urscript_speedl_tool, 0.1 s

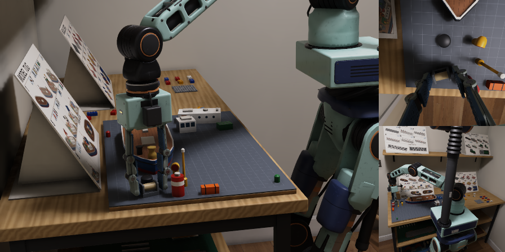R -101 458 1193, 0 100 0, 90 0 44, 47. Base. Camera 1321, -1 28 96, 100 4 0

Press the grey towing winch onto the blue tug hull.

speedl(in_tool([0.000, 0.000, 0.000, 0.00, 0.00, 0.00]), a=5)
rq_move(167)
set_base([0.000, 0.000, 0.00])
